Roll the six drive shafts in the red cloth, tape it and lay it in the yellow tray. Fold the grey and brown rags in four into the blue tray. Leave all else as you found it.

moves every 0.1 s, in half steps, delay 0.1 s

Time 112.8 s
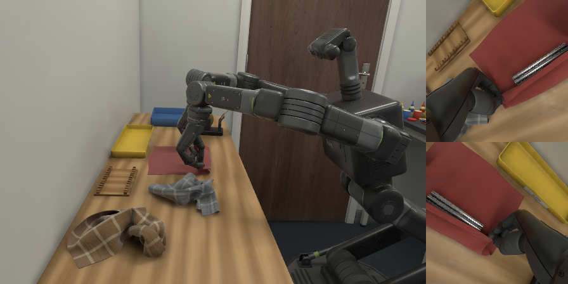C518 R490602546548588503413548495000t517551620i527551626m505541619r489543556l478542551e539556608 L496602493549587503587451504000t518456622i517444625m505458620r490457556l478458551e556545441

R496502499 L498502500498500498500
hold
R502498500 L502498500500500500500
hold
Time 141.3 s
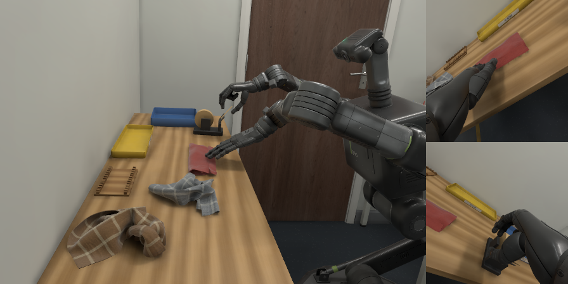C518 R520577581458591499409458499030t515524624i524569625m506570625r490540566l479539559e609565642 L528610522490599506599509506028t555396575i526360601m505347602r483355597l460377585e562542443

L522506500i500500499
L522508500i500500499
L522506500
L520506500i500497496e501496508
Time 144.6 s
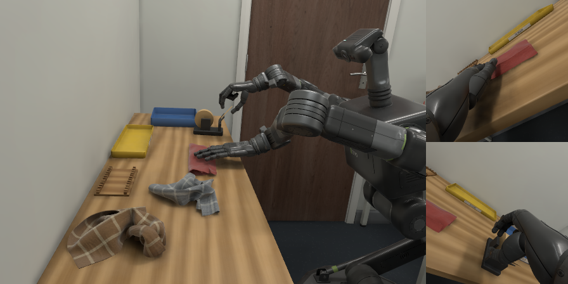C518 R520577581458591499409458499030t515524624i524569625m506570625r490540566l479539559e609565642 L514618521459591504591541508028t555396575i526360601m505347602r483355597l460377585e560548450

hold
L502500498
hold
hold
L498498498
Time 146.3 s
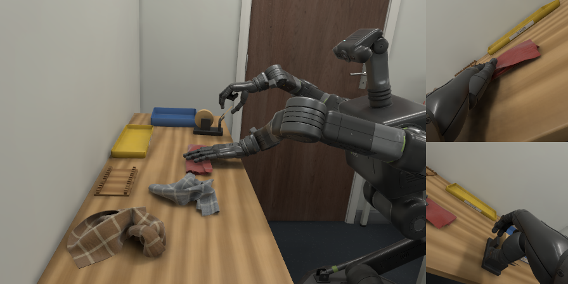C518 R519577581458591499409458499030t515524624i524569625m506570625r490540566l479539559e609565642 L505619520459591504591541508028t555396575i526359601m505347602r483355597l460377585e559552449

L486498497i500501500
L488498498i501497496
L494496499
L498496500
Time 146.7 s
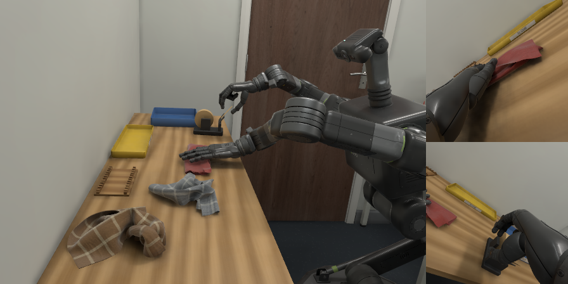C518 R519577581458591499409458499030t515524624i524569625m506570625r490540566l479539559e609565642 L502619520459591504591541508027t555396575i526361602m505347602r483355597l460377585e559552449

L500496498
Li500501500
Li500497496
L502498498
L506498499
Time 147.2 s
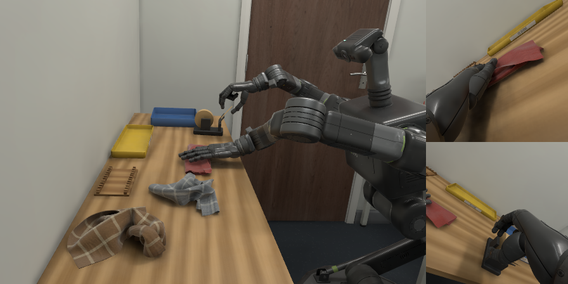C518 R519577581458591499409458499030t515524624i524569625m506570625r490540566l479539559e609565642 L501619520459591504591541508027t555396575i526361603m505347602r483355597l460377585e559552449

L513498498
L518498499i500501500
L522498500i500497496
L524498500
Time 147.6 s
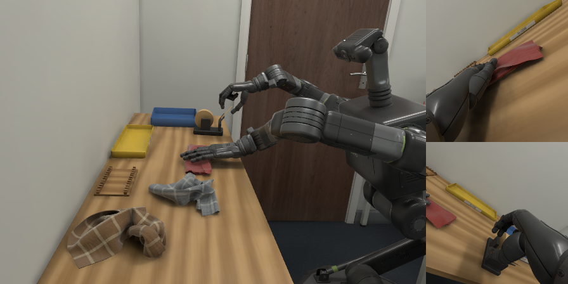C518 R519577581458591499409458499030t515524624i524569625m506570625r490540566l479539559e609565642 L503619520459591504591541508028t555396575i526360601m505347602r483355597l460377585e559552449

L524498500
L524498500
L524498500e501494506
L524498500i500501500
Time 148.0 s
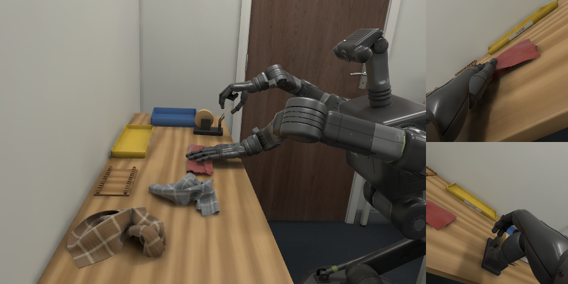C518 R519577581458591499409458499030t515524624i524569625m506570625r490540566l479539559e609565642 L508619521459591504591541508028t555396575i526359600m505347602r483355597l460377585e559552449

L525498498i501497497
L525496498i500501500
L525498498i501496494
L522498500i500500499
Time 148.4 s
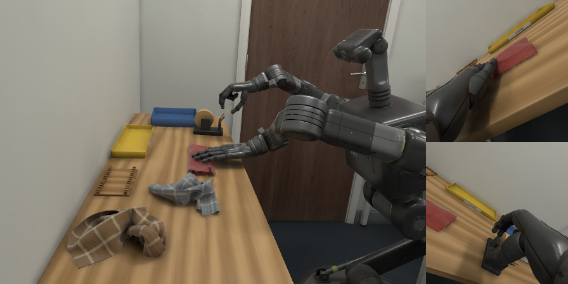C518 R520577581458591499409458499030t515524624i524569625m506570625r490540566l479539559e609566642 L513619521459591504591541508028t555396575i526359601m505347602r483355597l460377585e559551449

L524498500i501496494
L524498500i500497495
L524496500i500496494e502494511
L522490500i500497496
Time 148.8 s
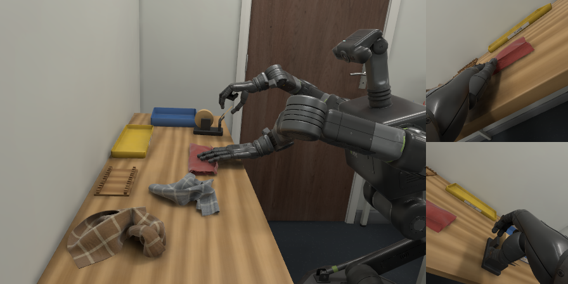C518 R519577581458591499409458499030t515524624i524569625m506570625r490540566l479539559e609566642 L517619521459591504591541508028t555396575i527359600m505347602r483355597l460377585e559551450

L518480499500500498500i500501500
L514468499501500496500
L509458498501500494500i501497496
L506452499499500494500i501495494
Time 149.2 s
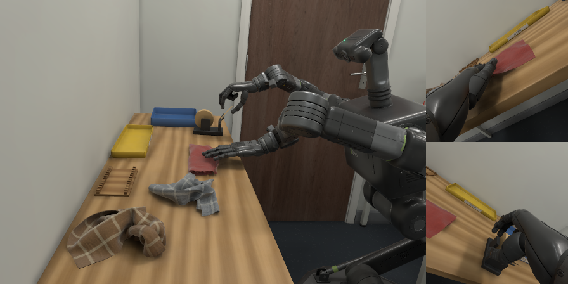C518 R519577581458591499409458499030t515524624i524569625m506570625r490540566l479539559e609565642 L521616522460592504591540508027t555396575i526361603m505347602r483355597l460377585e560548449

L508454499499502494500e510470490
L506460499501502494500e510474492
L506472499501500496500i500501500
L504484499i500497496
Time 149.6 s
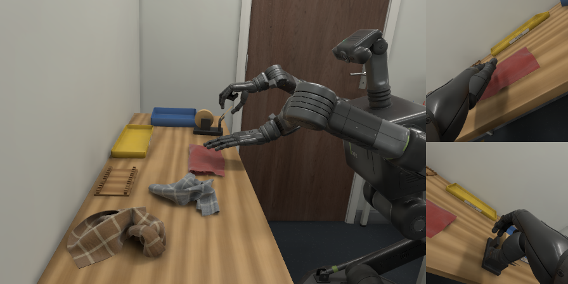C518 R520577581458591499409458499030t515524624i524569625m506570625r490540566l479539559e609566642 L522607522464593505593535507028t555396575i527359600m505347602r483355597l460377585e562542447

L502494498
hold
hold
L494492497501500496500
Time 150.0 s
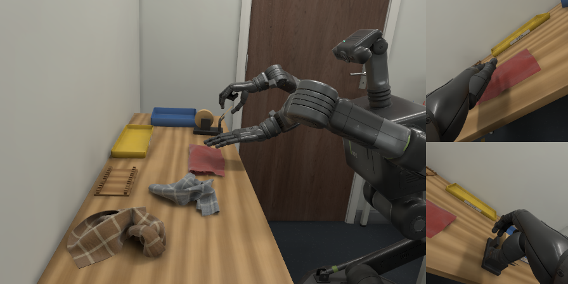C518 R519577581458591499409458499030t515524624i524569625m506570625r490540566l479539559e609566642 L523605522465594504593535508028t555396575i526359600m505347602r483355597l460377585e562541447

L484486497499500492500i500501500
L470478497497500483500i500497497
L458474496494502477500
L452468495494502475500e504490501
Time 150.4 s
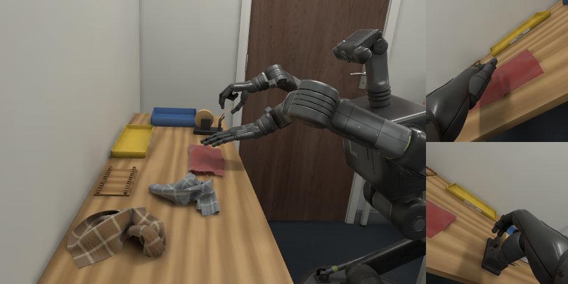C518 R520577581458591499409458499030t515524624i524569625m506570625r490540566l479539559e609566642 L520603521471596503596529507027t555396575i526361602m505347602r483355597l460377585e562541445

L454468496494500475500i500500499e503492507
L466472498497500481500i500500499
L478484498498502487500
L490490498i501497496
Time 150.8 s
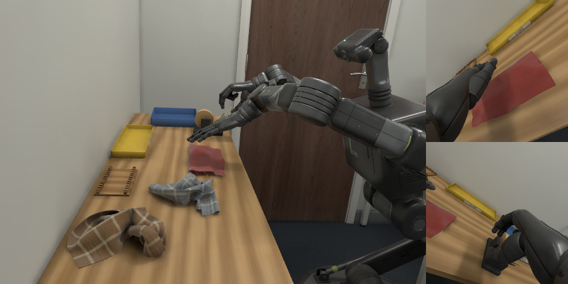C518 R520577581458591499409458499030t515524624i524569625m506570625r490540566l479539559e609565642 L511598521488599500599512506028t555396575i526360601m505347602r483355597l460377585e563540446

L498494498500500498500
hold
hold
Li500497496
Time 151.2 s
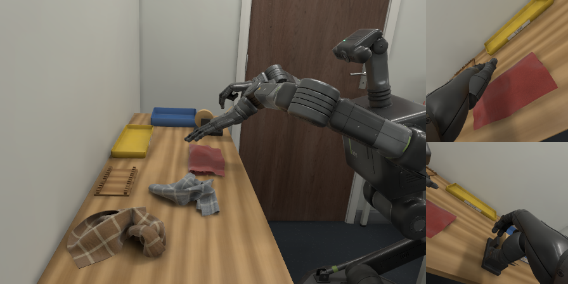C518 R519577581458591499409458499030t515524624i524569625m506570625r490540566l479539559e609565642 L509597521491600500599509505028t555396575i526360601m505347602r483355597l460377585e562540446

hold
L500498498
hold
L500498498
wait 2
Lt504502501i500499498
Lt519519511i499507506m500506506r500502502
Lt521548529i497518515m500519515r502511510l502503504
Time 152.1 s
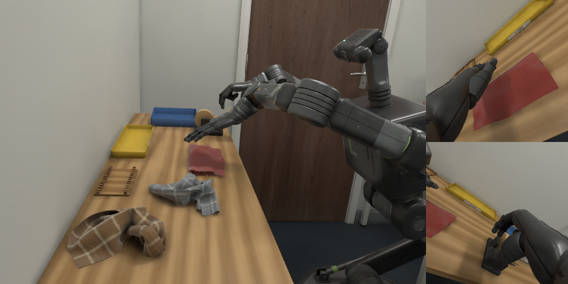C518 R519577581458591499409458499030t515524624i524569625m506570625r490540566l479539559e609565642 L509597521491600500599509505028t556397575i526360601m505347602r483355597l460377585e562540446

Lt500576543i496526518m499534520r504525519l506508510
Lt457590539i496525514m499533516r504529519l510516515
Lt445572523m500528509r503526514l510516513
Lt455542506r501516507l506510508
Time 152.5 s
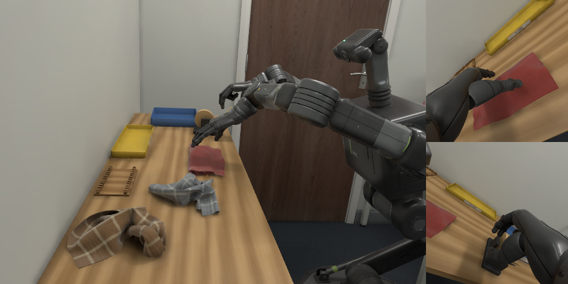C518 R519577581458591499409458499030t515524624i524569625m506570625r490540566l479539559e609565642 L509597521491600500599509505069t564468618i522389622m504378622r486377615l466385594e562540446

Lt481520497r501508503
Lt491508498l501501501
L498498498t494495500i500503500m500506500r500506500l501503502
L491498496i500503500l501504502
